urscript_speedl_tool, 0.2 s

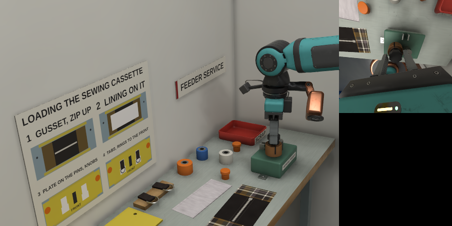R 254 551 1154, 0 100 1, 26 -1 96, 42. Camera 661, -3 37 93, 100 7 0

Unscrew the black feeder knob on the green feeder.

speedl(in_tool([0.003, -0.004, 0.000, -0.01, -0.01, 0.03]), a=5)
rq_move(251)
